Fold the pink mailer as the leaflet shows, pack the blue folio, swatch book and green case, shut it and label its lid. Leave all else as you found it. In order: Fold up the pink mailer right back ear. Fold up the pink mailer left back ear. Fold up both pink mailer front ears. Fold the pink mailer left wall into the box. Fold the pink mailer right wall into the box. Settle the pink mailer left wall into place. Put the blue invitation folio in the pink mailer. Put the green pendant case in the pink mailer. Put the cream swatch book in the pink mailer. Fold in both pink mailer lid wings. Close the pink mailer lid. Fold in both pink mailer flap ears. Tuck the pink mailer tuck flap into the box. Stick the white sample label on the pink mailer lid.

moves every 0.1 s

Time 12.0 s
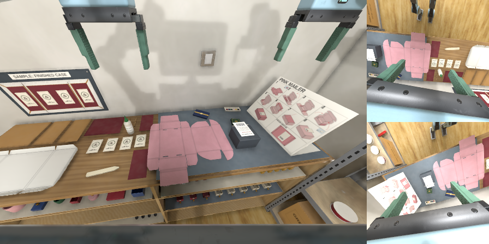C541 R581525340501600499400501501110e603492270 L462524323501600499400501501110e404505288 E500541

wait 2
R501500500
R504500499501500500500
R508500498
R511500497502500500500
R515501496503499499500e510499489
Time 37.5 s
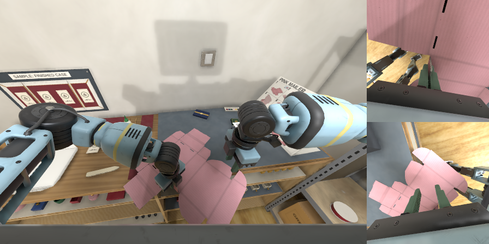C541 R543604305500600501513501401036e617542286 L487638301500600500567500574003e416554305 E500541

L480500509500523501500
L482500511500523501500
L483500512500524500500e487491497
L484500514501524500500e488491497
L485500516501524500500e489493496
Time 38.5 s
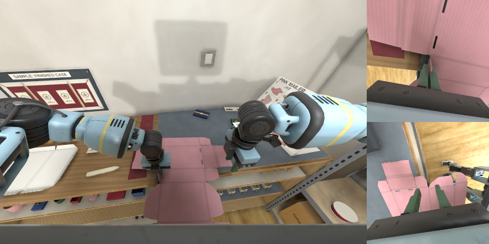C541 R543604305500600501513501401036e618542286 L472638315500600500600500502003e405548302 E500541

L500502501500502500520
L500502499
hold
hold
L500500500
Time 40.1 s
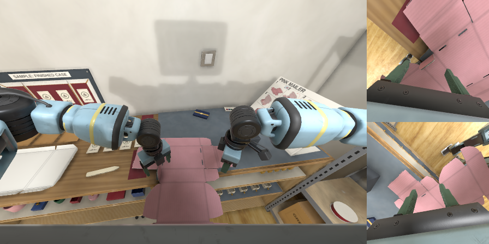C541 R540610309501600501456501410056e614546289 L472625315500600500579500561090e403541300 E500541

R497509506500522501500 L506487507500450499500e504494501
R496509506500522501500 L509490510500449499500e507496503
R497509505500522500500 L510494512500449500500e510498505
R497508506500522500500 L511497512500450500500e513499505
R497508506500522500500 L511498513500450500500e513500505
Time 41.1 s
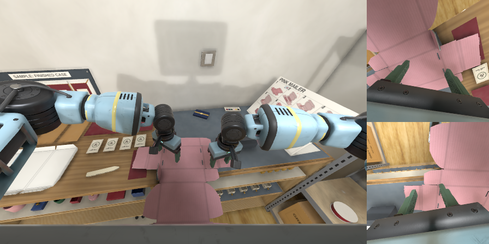C541 R537621315500600500403500476056e610551292 L483620328500600500413500549090e415539304 E500541

R499511501500521503500 L508511509501453500500e511506504
R499510501499514504500 L505513506501467499500e507507502
R499510500499507504500 L502516502500482499500
R499510501500503504500 L501516501500493500500
R499511500500501503500 L500518500500498500500
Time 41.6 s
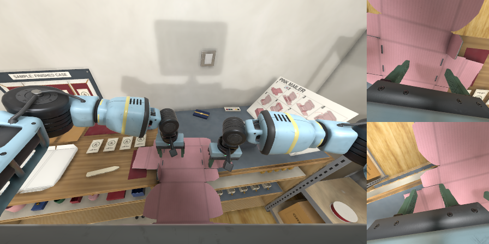C541 R536626316494600500400494499056e611556291 L485626330500600500400500499090e419543306 E500541

R499507500500500502500 L500511500
R500501500
hold
hold
hold
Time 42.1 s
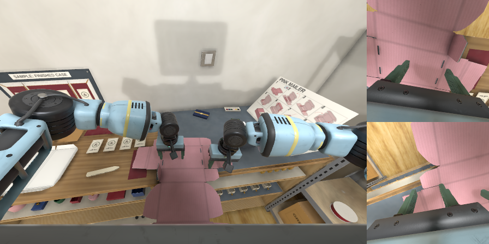C541 R536628316492600500400492499056e612557290 L485630330500600500400500499090e419545306 E500541

hold
R487509500500500497540 L500510500
R476519499500500493540 L500519500
R480529499500500492540 L499524500
R491533501501500494531 L499522501
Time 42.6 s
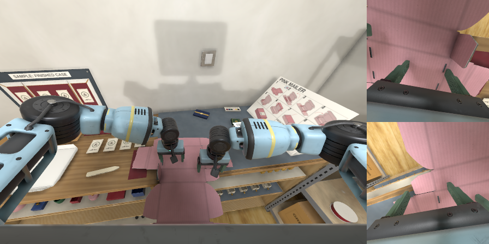C541 R530637315501600500400501499100e603561296 L485638330500600500400500498090e420549306 E500541

R499528500 L501520500
R501518499 L501516500e505507501
R500508500500500500500 L500509500
hold
hold
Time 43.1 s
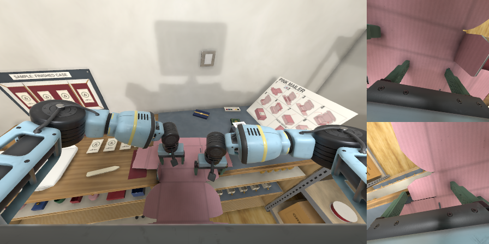C540 R529643316501600500400501499109e600565297 L485642331500600500400500499090e421552307 E500541

R512503500500500504460e517498492 L499506500
R522502501500499508460 L499507500
R517501502500499506460
R502501501500500502460
R493500501
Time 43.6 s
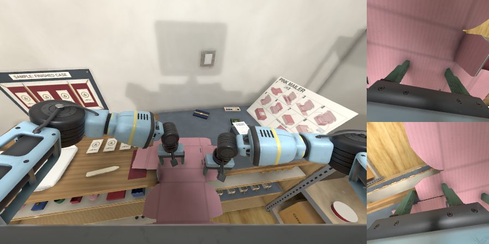C540 R534643315492600500400492499061e608565292 L485642331500600500400500499090e421552307 E500541

R493501501
hold
hold
hold
hold
R495497502
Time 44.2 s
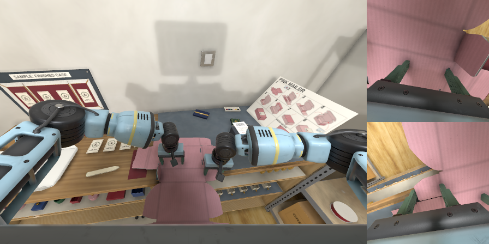C540 R533643315493600500400493499058e606565293 L485642331500600500400500499090e421552307 E500541

R495492502
R494486501
R493484501
R499489502
R505498502
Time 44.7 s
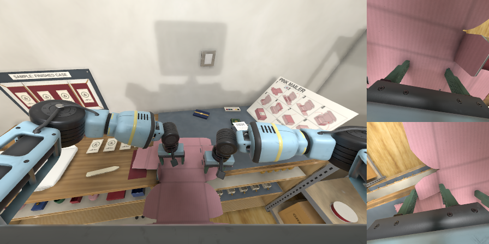C540 R533638316494600500400494499056e607562293 L485642331500600500400500499090e421552307 E500541

R507510502
R504518501
R499514500
R494506501
R493503501
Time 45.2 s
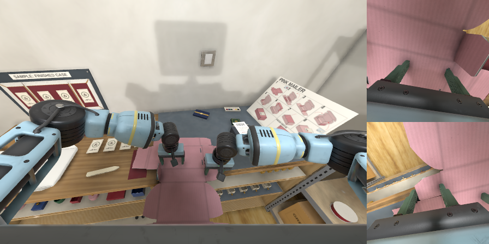C540 R534643316493600500400493499057e607565292 L485642331500600500400500499090e421552307 E500541

R494502500e496498503
R495496500499499503500
R494488500499499505500
R491479500500500507500
R486474500500500508500
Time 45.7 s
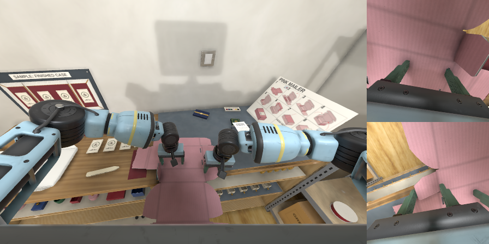C540 R532637316488599500401488499058e608563292 L485642331500600500400500499090e421552307 E500541

R480474500500500509500
R474477500500500510492
R473482500500500510500
R473489500500500509492
R472497500499500509500e490504506
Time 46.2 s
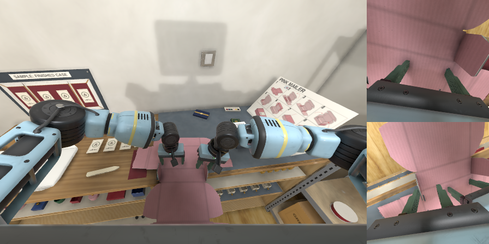C540 R519628315473596500404473499043e607562293 L485642331500600500400500499090e421552307 E500541

R471503501499500509493
R475512501500500507500
R480519501500500506500
R486524500
R491524500
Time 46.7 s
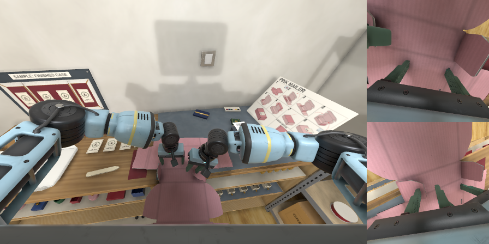C540 R509635315463593499407463499036e602568294 L485642330500600500400500499090e421552306 E500541

R495520501
R498515501
R500510501
R500507502
R504494505500500498500
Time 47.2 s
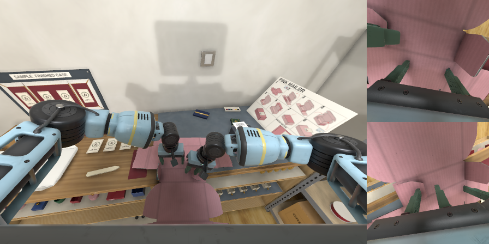C540 R507639315464593499407464499035e600571295 L485642331500600500400500499090e421552307 E500541

R510481510500500496500e503483504 L499504500
R519474521501500493500 L499488500
R524473526500500491500 L499468500
R517466519500500494500 L500452500
R506461506 L500452499e493470497
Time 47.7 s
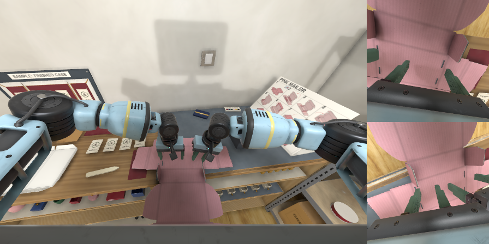C541 R516623324474597500403474499036e601560296 L485627330500600501400500499090e418546306 E500541

R501475500 L500470499
R500492500
hold
R500501500
L500500500
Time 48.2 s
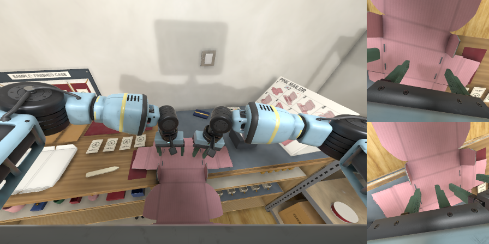C541 R516619324474597500403474499036e602557296 L485622330500600500400500499090e418541305 E500541

hold
R503501506500500498520 L497498504500500500466
R511501523500500495500 L488493514
R517501536500500493500e489493506 L479490525
R520502541500500492500e487492507 L474494532
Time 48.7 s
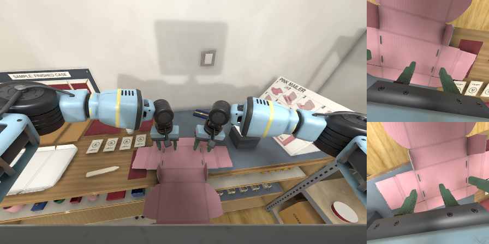C541 R520619333480598500402480499056e599555298 L480620336500600500400500499060e415540304 E500541

R520502542500500493500e485495507 L471499535
R520502542500500494500e484498507 L470501536500500498500
R520500541500500495500e483498507 L471500537500500497500
R519501541500500495500e481499507 L472501537500500497500
R517507536e481503507 L475507532500500496500
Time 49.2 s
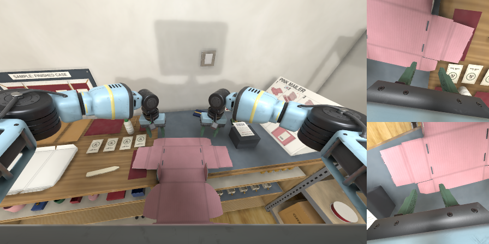C541 R532620357492600499400492499056e590554302 L463619357505600500400505499056e410543303 E500541

R512522526 L482521523500500496500
R507529515 L490527513500499497500
R503519506 L497518505
L499504502
hold
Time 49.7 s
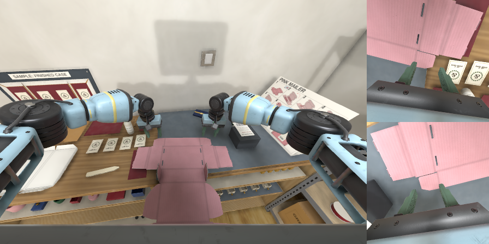C541 R535628363492600500400492498056e585558303 L459627362509600500400509498056e410550304 E500541

hold
hold
hold
hold
hold
hold
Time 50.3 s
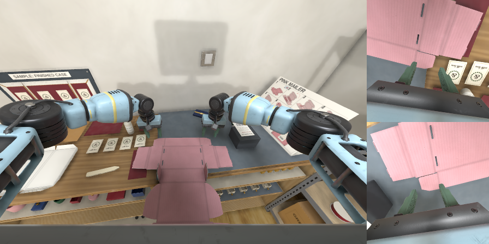C541 R535628363492600500400492499056e585558303 L459627362509600500400509498056e411550304 E500541

R501513501 L502512502500501503500
R502526502 L503525503500501507500
R502532501 L503531502500500508500
R501528501 L500528502500500506500
R500523500 L499522500e511510501
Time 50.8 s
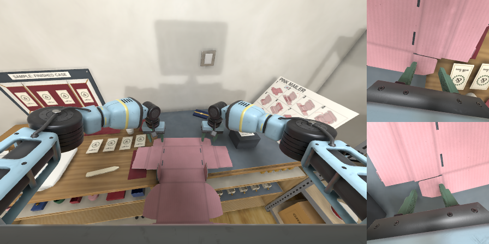C541 R535640363492600500400492498056e583565302 L460639363499600500400499499056e418556305 E500541

R500517499 L499517499e506506501
R500508500 L500508500e502503500
hold
hold
R499502499 L500502499500500495500
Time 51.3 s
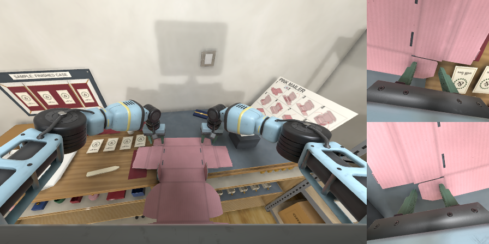C540 R535643364493600500400493499056e581567303 L460642364499600500400499499056e420558306 E500541

R498500498 L501501498500500491500
R496500497 L504501498500500493500
R493501498 L506501498
R492501499 L508501499
R491501499 L508501500
